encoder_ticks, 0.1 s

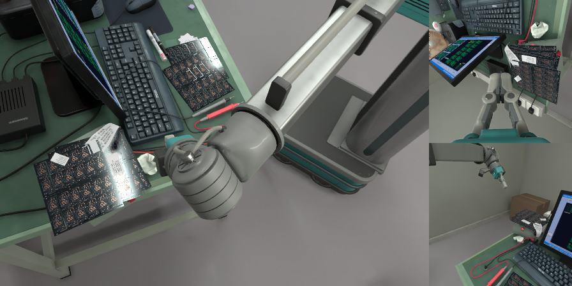R joints -83 237 237 -42 -107 27, 280 875 1080, 60 -37 -71, -52 50 -70, 0. Torso joints 719. Camera 100 1078 1610, 20 -41 -89, -84 -55 7
1101,237,237,1570,829,2357,0,719

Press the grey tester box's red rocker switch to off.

1089,256,256,1495,832,2269,0,719
